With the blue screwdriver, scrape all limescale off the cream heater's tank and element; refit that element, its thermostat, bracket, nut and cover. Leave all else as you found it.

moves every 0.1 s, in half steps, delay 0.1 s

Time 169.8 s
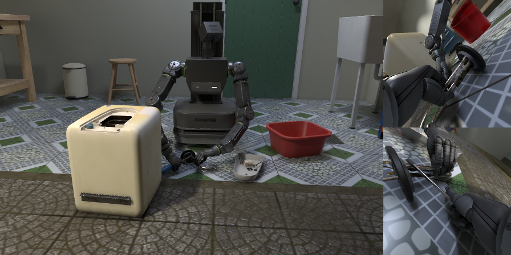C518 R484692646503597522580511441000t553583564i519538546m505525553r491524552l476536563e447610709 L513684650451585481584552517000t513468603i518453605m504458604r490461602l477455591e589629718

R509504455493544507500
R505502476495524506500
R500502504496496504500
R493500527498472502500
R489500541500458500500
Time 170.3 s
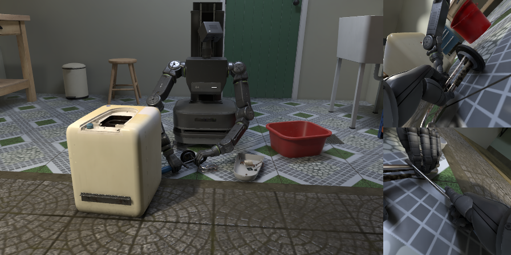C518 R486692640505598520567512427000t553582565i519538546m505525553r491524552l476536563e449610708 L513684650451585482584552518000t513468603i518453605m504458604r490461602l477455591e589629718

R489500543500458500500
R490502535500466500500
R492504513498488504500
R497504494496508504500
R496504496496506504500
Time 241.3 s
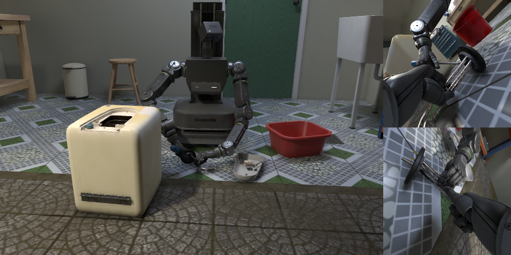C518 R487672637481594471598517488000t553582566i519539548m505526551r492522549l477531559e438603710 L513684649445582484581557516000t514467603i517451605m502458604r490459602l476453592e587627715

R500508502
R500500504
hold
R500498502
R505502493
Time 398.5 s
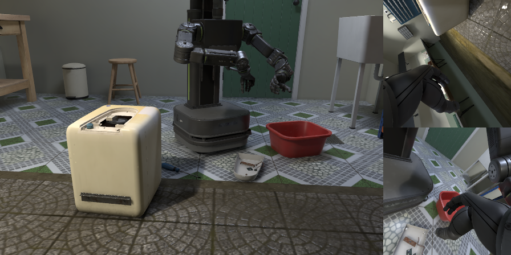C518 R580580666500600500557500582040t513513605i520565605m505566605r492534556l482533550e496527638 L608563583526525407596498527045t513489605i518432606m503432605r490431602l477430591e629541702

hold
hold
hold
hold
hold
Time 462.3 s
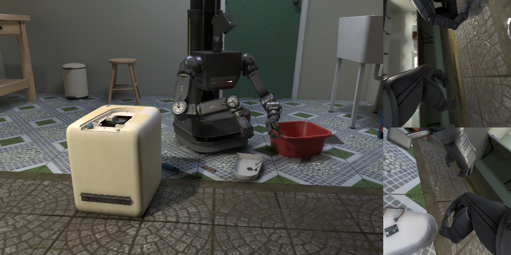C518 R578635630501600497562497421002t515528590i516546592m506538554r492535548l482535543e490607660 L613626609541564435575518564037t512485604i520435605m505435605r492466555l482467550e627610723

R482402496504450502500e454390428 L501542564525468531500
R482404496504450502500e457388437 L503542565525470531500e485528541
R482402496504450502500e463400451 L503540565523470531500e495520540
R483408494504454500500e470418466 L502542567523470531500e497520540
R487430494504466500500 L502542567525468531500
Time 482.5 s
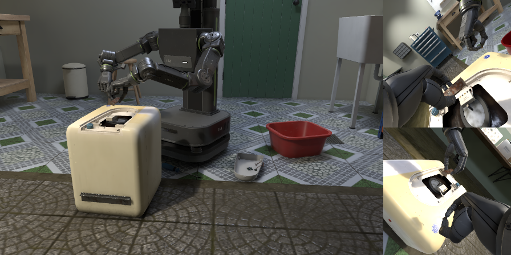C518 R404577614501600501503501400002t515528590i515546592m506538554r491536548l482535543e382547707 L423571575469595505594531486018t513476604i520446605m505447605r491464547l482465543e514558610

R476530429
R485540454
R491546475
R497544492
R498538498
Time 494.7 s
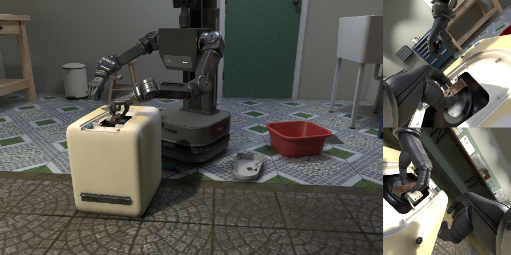C518 R396578591483596476493474404011t514523590i514556592m505537562r492534555l482533550e389550697 L422590576462592506591538485020t512478604i520445605m505445605r491464547l482465543e515565616

L500500500t500505500i500494500m500493500r500500501l500500501
Lm500492501r500500503
Lm500493501r500503504l500502505
Lt501501500m500498500r500502505l500501503
Lr500501502
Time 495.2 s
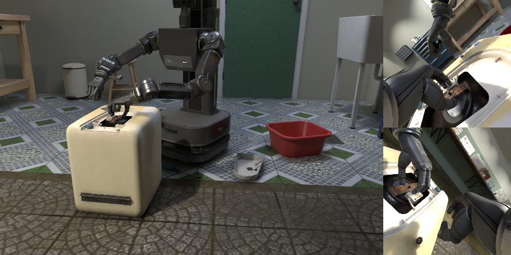C518 R396578591483596476493474404011t514523590i514556592m505537562r492534555l482533550e389550697 L422590576463593506591538485032t512483604i520439605m505438605r491465549l482466545e515565616

Lm500501500r500500502l501501502
Lr500500502l501501503
Lr500501502
Lm500501500r500500502
hold
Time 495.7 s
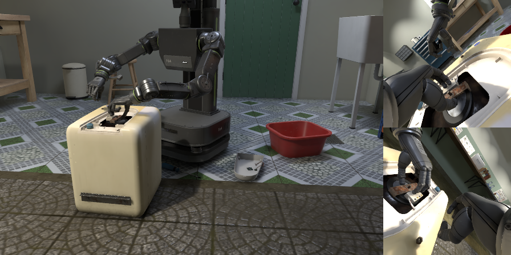C518 R396578591483596476493474404011t514523590i514556592m505537562r492534555l482533550e389550697 L422590576463593506591538485032t513483604i520439605m505438605r492467554l482467549e515565616

hold
Lr500500501
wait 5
L505496511
L510496519
L513496528
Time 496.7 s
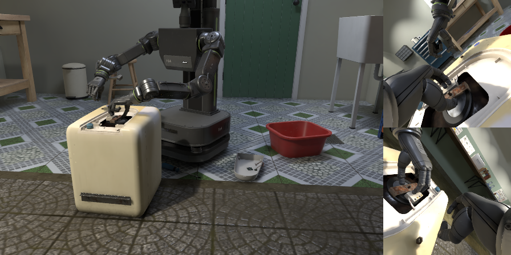C518 R396578591483596476493474404011t514523590i514556592m505537562r492534555l482533550e389550697 L422590577462593506591538485032t513483604i520439605m505438605r492467555l482467550e515565616

L510498531
L505500529
L501500524
L498500516
L495500509
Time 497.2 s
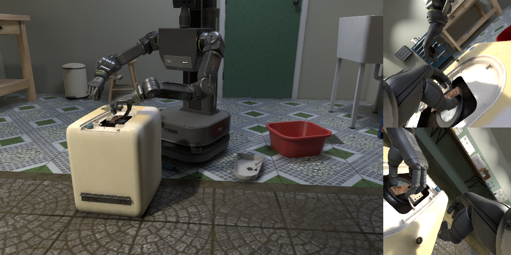C518 R396578591483596476493474404011t514523590i514556592m505537562r492534555l482533550e389550697 L424590582463593506591538485032t513483604i520439605m505438605r492467555l482467550e519569618

L493500505
L492500503
hold
L496498502
hold
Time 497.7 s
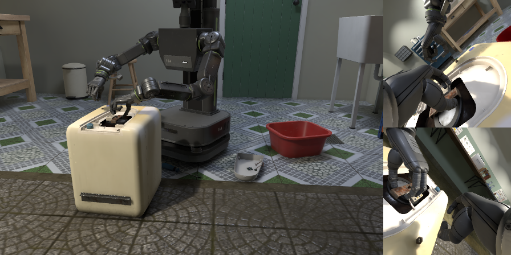C518 R396578591483596476493474404011t514523590i514556592m505537562r492534555l482533550e389550697 L423590582463593506591538485032t513483604i520439605m505438605r492467555l482467550e518569618

hold
hold
L504490500
L504482500
L504476498498500496500
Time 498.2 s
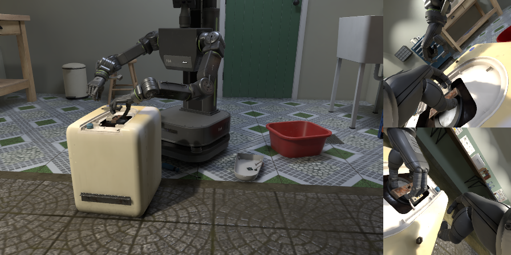C518 R396578591483596476493474404011t514523590i514556592m505537562r492534555l482533550e389550697 L423590582463593506591538485032t513483604i520439605m505438605r492467555l482467550e518569618

L502474498497500490500
L500480498497500477500
L498486496495500469500
L496490496494500461500
L497492494493498459500e465446470
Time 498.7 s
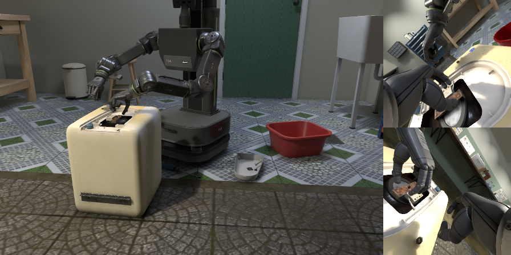C518 R396578591483596476493474404011t514523590i514556592m505537562r492534555l482533550e389550697 L423586582473596504595527485032t513483604i520439605m505438605r492467555l482467550e517565615

L497494494493498459500e466438466
L497494492492498461500
L499496494495500471500e474450479
L500496496496500481500
hold
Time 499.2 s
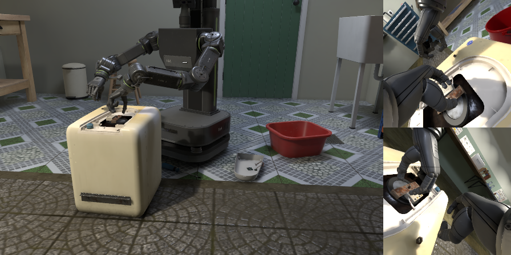C518 R396578591483596476493474404011t514523590i514556592m505537562r492534555l482533550e389550697 L423586580498600500599502485032t513483604i520439605m505439605r492467555l482467550e511555610

hold
L500498502500500500500
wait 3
L502498500t500495500i500505500m500505500
hold
Lm500505500
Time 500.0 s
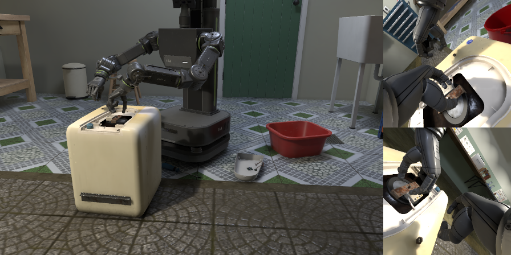C518 R396578591483596476493474404011t514523590i514556592m505537562r492534555l482533550e389550697 L423586580500600500599500485030t513482604i520440605m505439605r492467555l482467550e510553609

Lt500496500i500505500m500505500
Lt500497500i500504500m500505500
Lt500497500i500505500m500505500
Lt500497500i500505500m500505500
Lt500496500i500505500m500505500
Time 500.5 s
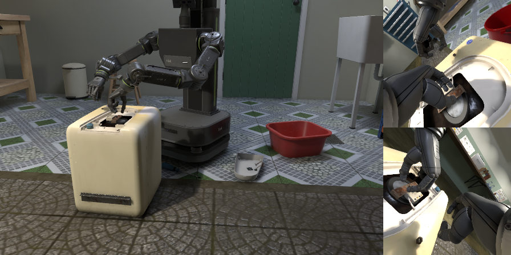C518 R396578591483596476493474404011t514523590i514556592m505537562r492534555l482533550e389550697 L423586580500600500599500485016t513476604i520447605m505448605r492467555l482467550e510553609

Lt500496500i500505500m500504500
Lt500496500m500503500
Lt500496500
Lt500499500
Lt500492497i499504498m500504498r500499499l500500499
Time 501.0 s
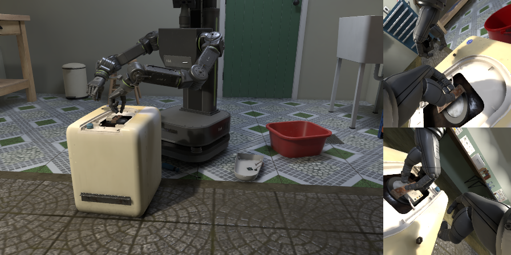C518 R396578591483596476493474404011t514523590i514556592m505537562r492534555l482533550e389550697 L423586580500600500599500485005t513471604i520453605m505453605r492467555l482467550e510553609

Lt499499500i500499500m501500500r500499500l500500501
Lt500495499i500502499m500503499l501500500
Lt501489496i499505498m499505497r500500498l500499498
Lt502481491i498510496m499509495l501500498
Lt500503501i500498501m500497501r500500501l500500501
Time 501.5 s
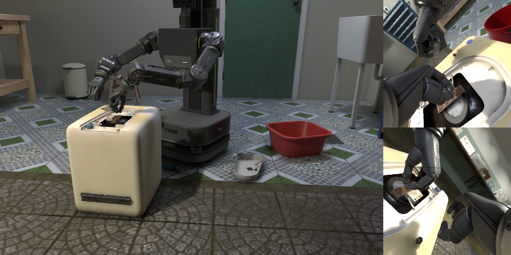C518 R396578591483596476493474404011t514523590i514556592m505537562r492534555l482533550e389550697 L423586580500600500599500485000t513465603i520456604m505456604r492466555l482467550e510553609

Lr500500502l500500501
Ll500500501
Lm500498501
L500506502
L500522502
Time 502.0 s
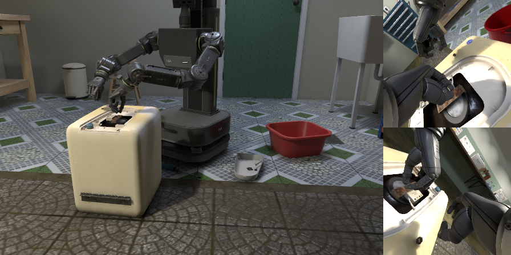C518 R396578591483596476493474404011t514523590i514556592m505537562r492534555l482533550e389550697 L423586580500600500599500485001t513467604i520454605m505454605r492466555l482467550e510553609

L500530502
L502530500
L502524500
L502520500
L502522500
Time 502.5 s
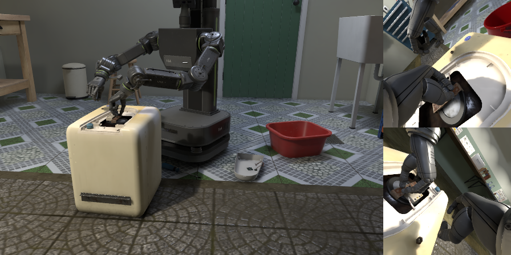C518 R396578591483596476493474404011t514523590i514556592m505537562r492534555l482533550e389550697 L423590580500600500599500485000t513467604i520454605m505455604r492466555l482467550e510554610

L502526500t500500501i501499501m500497502
L502528500i501498501
L502530500m500496503
Lm500495503
Lt499501500
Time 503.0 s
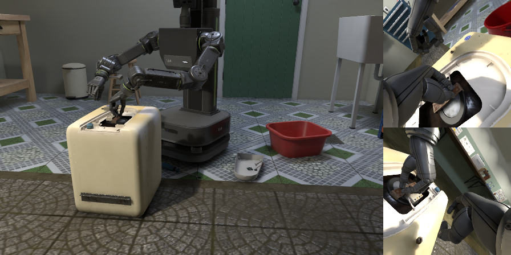C518 R396578591483595475493474404011t514523590i514556592m505537562r492534555l482533550e389550697 L423590580499600499599501485000t513467605i520455605m505456604r492466555l482467550e509554610

Li501497500m501494502
hold
Li501496501m501493503
Li500497501m501492503
Lt498501501
Lm500491504
Lt498502501
L502530502m500491504
Li500498501m501490504
hold
Lt498503501
Lm501489505
L502524502t497503501
L502512502i501497501m501488505
L502496502t497504501
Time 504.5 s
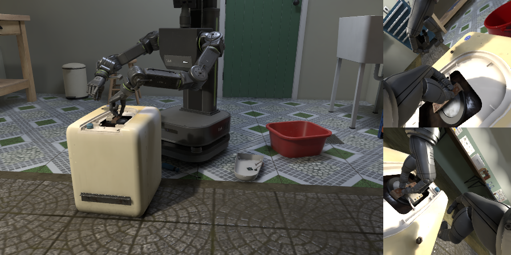C518 R396578591483595476493474404011t514523590i514556592m505537562r492534555l482533550e389550697 L423590580499600499599501485000t513467604i520453605m505455605r492466555l482467550e509555610

L500478502i501498501m501487504
L500452502e506472483
L500424502t501499499i500501500m501488504e509452471
L502420502t502498499m500497501e512444467
L502442500m499507498
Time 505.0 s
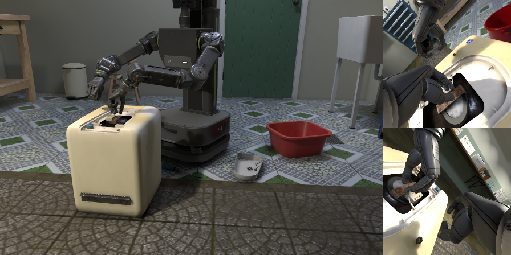C518 R395578591483596476493474404011t514523590i514556592m505537562r492534555l482533550e389550697 L423585580500600500599500485010t511470605i520451606m506444609r492466555l482467550e510552608

Lt501499500m499510497
Li500501499m500508497
Lm500504498
hold
L502500502
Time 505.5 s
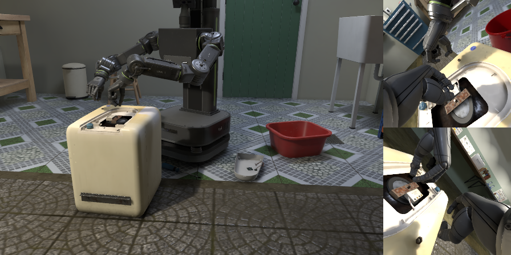C518 R396578591483596476493474404011t514523590i514556592m505537562r492534555l482533550e389550697 L423578580500600500599500485003t512468605i520454605m505453605r492466555l482467550e511546605

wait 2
R505468513509490495500 L504476480489498511500
R509444525518480488500 L507452457476496519500
R512460536524472483500 L511438439465494528500
R516506540528468481500 L512438431460494532500
R514564538526470483500 L512452429460494532500
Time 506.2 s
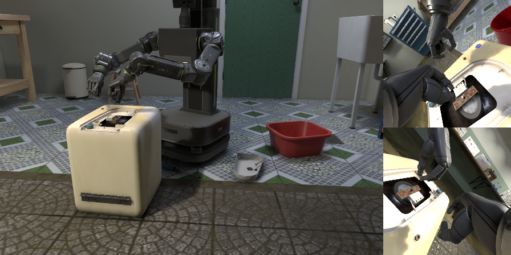C518 R397573594489598481499481402011t514523590i514556592m505537562r492534555l482533550e386546698 L424573575493599491599506486003t512468605i520453605m505453605r492466555l482467550e515546604

R510598533524474485500 L510466427460494532500
R507584523515482490500 L512486427460494532500
R505552513 L510506427460494534500
R503522506 L512528427458494533500
L510546429458494533500
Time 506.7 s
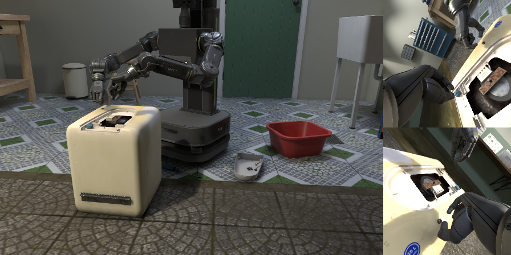C518 R399586600500600494514494401011t514523590i514556592m505537562r492534555l482533550e387549699 L425567560473590465596523486003t512468605i520453605m505453605r492466555l482467550e523549603

L510562427458494533500
L510568431460494532500
L510554449471494523500
L507534471482496514500
L505514489
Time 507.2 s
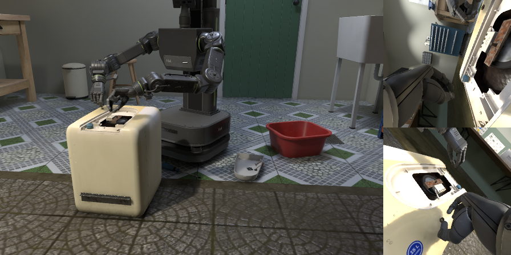C518 R399587600500600495514495401011t514523590i514556592m505537562r492534555l482533550e387549699 L426576546458570443590539481003t512468605i520453605m505453605r492466555l482467550e526557607

hold
hold
hold
R500506500
R500512500500498498500
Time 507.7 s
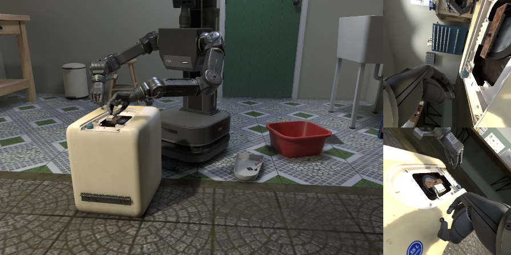C518 R399587600500600495514495401011t514523590i514556592m505537562r492534555l482533550e387549699 L427578544456567440589541480003t512468605i520453605m505453605r492466555l482467550e526558608

R500518500
R500516500
R500514502
R500512502
hold
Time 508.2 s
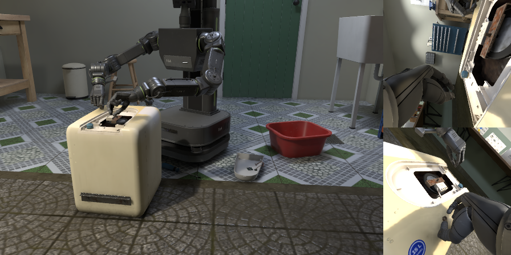C518 R399590600501600495515495401011t514523590i514556592m505537562r492534555l482533550e388550699 L427578544456567440589541480003t512468605i520453605m505453605r492466555l482467550e526558608

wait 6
Ri500500499
Rt500500501
R502498500
R502494500
Rt500499501
hold
R502498502
